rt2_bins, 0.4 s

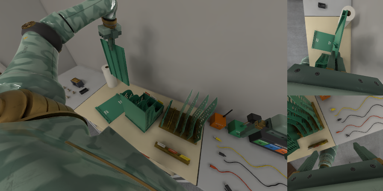R 407 -233 386, 0 0 -100, 0 -100 0, 110. L 462 555 504, 3 25 -97, 99 -11 1, 3. Base. Head 36 48. Camera 87 47 740, 54 39 -74, 59 -81 0

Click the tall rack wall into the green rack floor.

0 128 128 128 128 128 128 0 126 135 39 129 128 129 255 128 128 128 128 128
